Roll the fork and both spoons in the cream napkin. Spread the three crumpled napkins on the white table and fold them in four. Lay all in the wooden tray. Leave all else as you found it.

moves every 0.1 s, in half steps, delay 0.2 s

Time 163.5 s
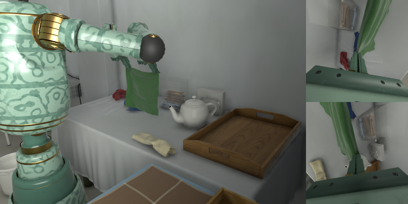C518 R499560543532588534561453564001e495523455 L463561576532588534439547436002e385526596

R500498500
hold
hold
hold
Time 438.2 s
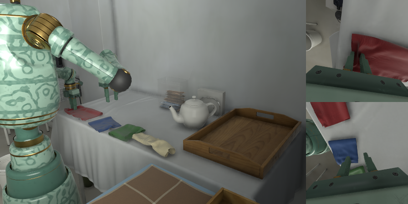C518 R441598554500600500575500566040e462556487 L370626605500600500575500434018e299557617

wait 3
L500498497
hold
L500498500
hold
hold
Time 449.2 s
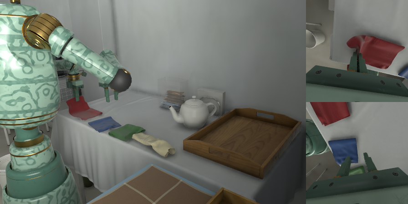C518 R441598554500600500575500566040e462556487 L379610596496600504574506433003e314556620

L521498478506500506500
L514498486503500503500
L507498493
hold
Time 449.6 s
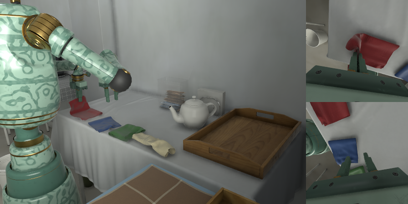C518 R441598554500600500575500566040e462556487 L385609591490599509574513434003e325556619

hold
hold
hold
L501500499
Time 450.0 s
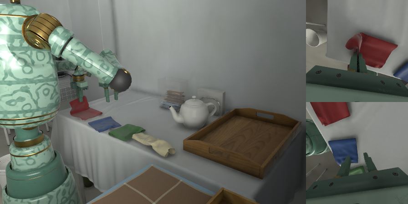C518 R441598554500600500575500566040e462556487 L386609591490599509574514434003e327556618

L511504488501500501500
L521508478e531512482
L530512471501500501500e538516475
L533516468501500501500
L529520472
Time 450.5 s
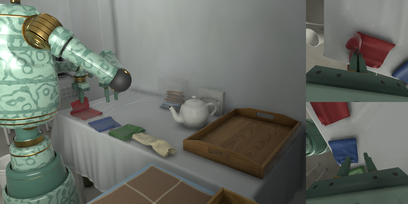C518 R441598554500600500575500566040e462556487 L389610588489599510574515434003e330557617

L522524477
L517530483
L514532486
L511526488
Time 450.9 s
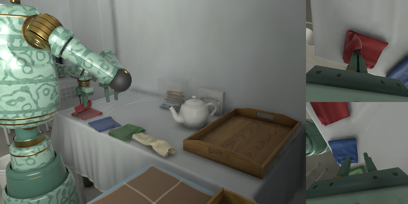C518 R441598554500600500575500566040e462556487 L395615582488599511574516434003e337560611

L508518491
hold
L499502499
hold
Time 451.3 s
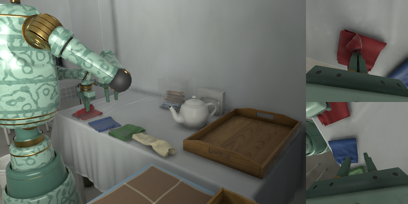C518 R441598554500600500575500566040e462556487 L397620580488599511574516434003e339563607

hold
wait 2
L500498500499500499510
L501498499497500497513
L501498499496500496500
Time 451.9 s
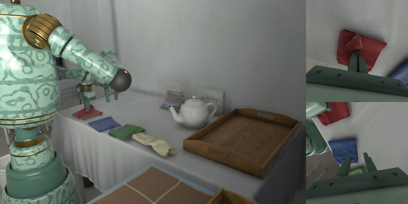C518 R441598554500600500575500566040e462556487 L397621580489599511574515434003e339564607

L500496500496500493519
L499494501494500492500
L499492504493500493520
L497490506491500492500
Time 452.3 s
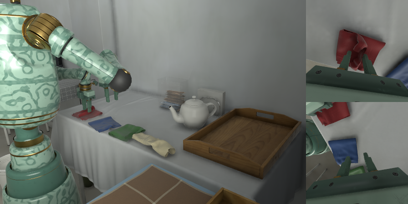C518 R441598554500600500575500566040e462556487 L397620580493599507574510434035e337564608

L497488506491500492519
L497490506494500494500
L499494504496500496500
hold
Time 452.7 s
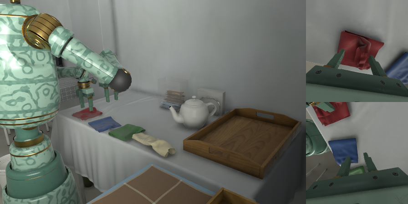C518 R441598554500600500575500566040e462556487 L397618581498600501575502434074e332564610

hold
hold
L501502499496500496500
L506508497491500489500
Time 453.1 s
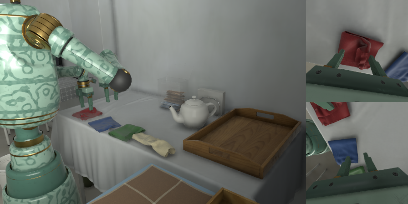C518 R441598554500600500575500566040e462556487 L397618582500600500575500433074e330563611

L510512496487500485500
L513514493484500482503
L515514493485500483500
L515512490490500487497
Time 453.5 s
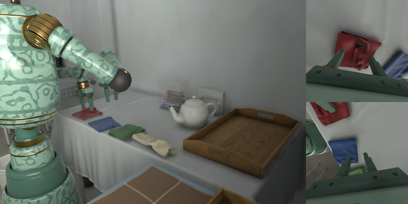C518 R441598554500600500575500566040e462556487 L398619581507599493574490434074e327565610

L514506488493500493500
L512502487497500497495
L512500487
L512500487500500500497
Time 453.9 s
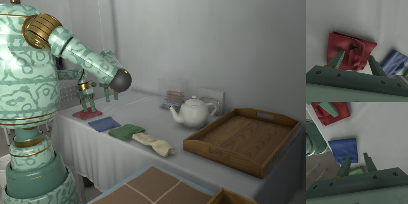C518 R441598554500600500575500566040e462556487 L401622579515598485573479435070e324567608

L512500487
L511500486500500500497
L511498486
L511498486501500499497
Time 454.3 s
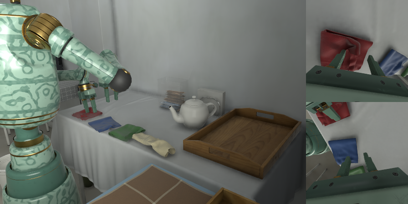C518 R441598554500600500575500566040e462556487 L404622576515598485573479435064e327568607

L512500484
L514502483500500500497
L514500483
L515500481500500500497
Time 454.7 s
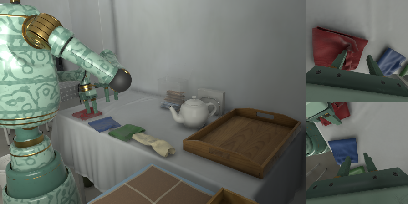C518 R441598554500600500575500566040e462556487 L407622573515598486573479435058e330568605

L514500483
L512500484500500500497
L508500489
L505500491
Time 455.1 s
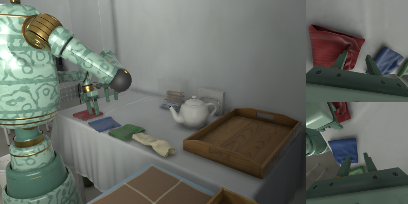C518 R441598554500600500575500566040e462556487 L410622569515598486573480435052e334569603

hold
hold
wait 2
L497494503
L493486504
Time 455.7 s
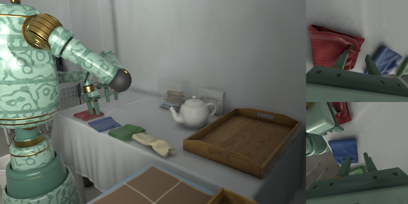C518 R441598554500600500575500566040e462556487 L411622568515598486573480435052e335569601

L490480507
L487478510500500500494
L482480516501500501500e486496512
L476480519504500504493
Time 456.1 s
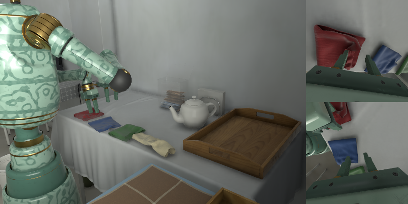C518 R441598554500600500575500566040e462556487 L409619569515598486573479435052e334568603

L471484519507500507500
L466488521507500507493
L466498521504500507500
L464508521503500506493
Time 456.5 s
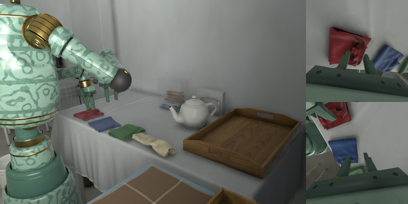C518 R441598554500600500575500566040e462556487 L404616573512599490574484434033e331567606

L464514521504500504500
L465516519503500503494
L472516515
L480512509501500501500
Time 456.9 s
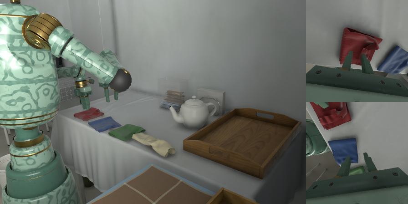C518 R441598554500600500575500566040e462556487 L397617578509599492574489434020e326566609

L490506504
hold
hold
L499506499
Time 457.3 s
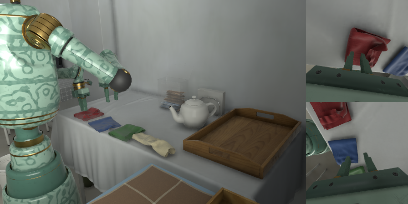C518 R441598554500600500575500566040e462556487 L393620580508599493574489434020e321566610

L497512497501500501500
L496518496
L496520496503500503500
L496518496503500503500
L496514496503500503500
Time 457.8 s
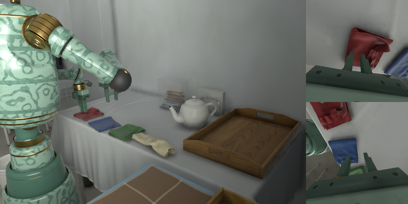C518 R441598554500600500575500566040e462556487 L393622579507600494574490434020e321567609

L497508497
L500502497501500501509
hold
L503502497501500501509
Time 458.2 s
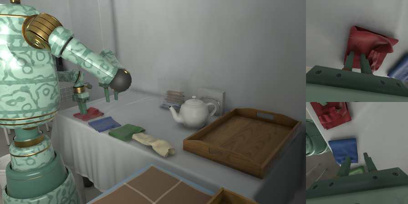C518 R441598554500600500575500566040e462556487 L392625579505600495574493434020e322568608

L506500497
L506500494500500500508
L507500493
L507500493500500500507
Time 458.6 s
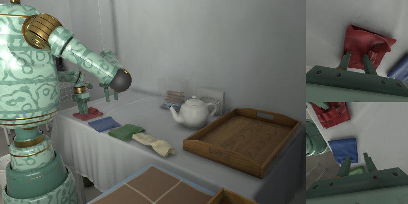C518 R441598554500600500575500566040e462556487 L393625578504600496574494433037e323568607

L507500493501500501500
L507500493501500501508
L508500491
L507500493500500500508
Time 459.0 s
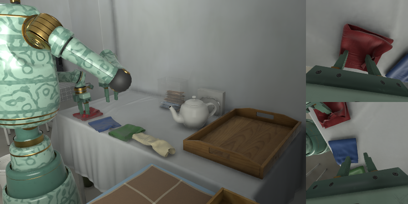C518 R441598554500600500575500566040e462556487 L394625577504600497575495433052e325568606

L507500493
L508500491501500501509
L510500490
L511500491500500500508
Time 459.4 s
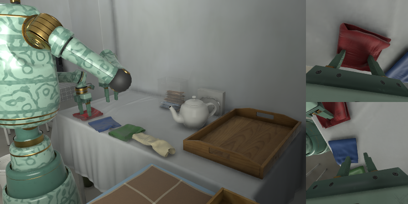C518 R441598554500600500575500566040e462556487 L396625575503600497575496433068e327569605

L510500493500500500500
L508500491500500500508
L508500491
L506500494501500501509
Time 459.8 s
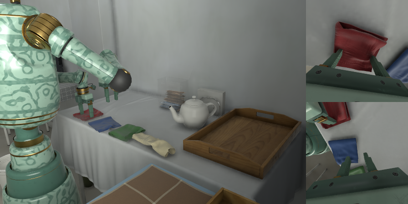C518 R441598554500600500575500566040e462556487 L398625574502600498575497433085e331569604

L504500496
L504500496
hold
hold
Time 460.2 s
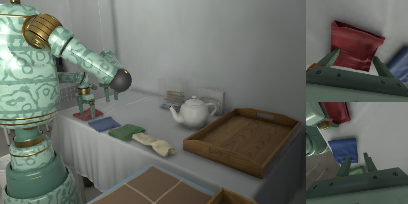C518 R441598554500600500575500566040e462556487 L399625572501600499575498433102e333569603

hold
R497500500500508500500 L499488499499500499500
R497500500500516500500 L497474500499500499497
R496498504500526500500 L499462501
